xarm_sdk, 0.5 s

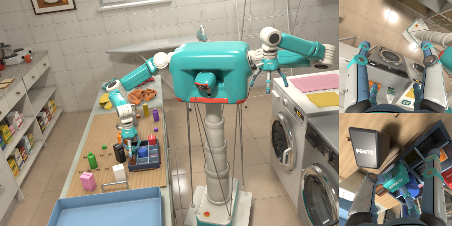R 452 -350 97, 9 3 -100, -37 93 0, 26, tips 0 -19 123, 86 0 117, 0 21 123, -84 0 118. L 328 323 422, 0 0 -100, 0 -100 0, 126, tips 0 73 123, 73 0 123, 0 -73 123, -73 0 123. Base. Camera 1609 353 996, -82 -33 -47, -31 94 -12
right.set_servo_cartesian([451.6, -350.4, 97.0, -180.0, 5.4, -158.5])
right.set_gripper_position(178)
right.move_thumb(0.0, -19.2, 122.7)
right.move_index(85.5, 0.0, 117.2)
right.move_middle(0.0, 20.6, 122.8)
right.move_ring(-83.8, 0.0, 118.3)
left.set_servo_cartesian([328.0, 322.8, 422.2, 180.0, 0.1, 0.0])
left.set_gripper_position(850)
left.move_thumb(0.0, 72.7, 123.1)
left.move_index(72.8, 0.0, 123.1)
left.move_middle(0.0, -72.8, 123.1)
left.move_ring(-72.8, 0.0, 123.1)
base.move(0.0, 0.0, 0.0)

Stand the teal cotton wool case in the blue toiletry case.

right.set_servo_cartesian([451.4, -350.4, 96.9, -180.0, 5.4, -158.5])
right.set_gripper_position(216)
right.move_thumb(0.0, -22.9, 123.3)
right.move_index(86.0, 0.0, 117.5)
right.move_middle(0.0, 23.6, 123.0)
right.move_ring(-83.9, 0.0, 118.7)
base.move(0.2, 0.0, 0.0)
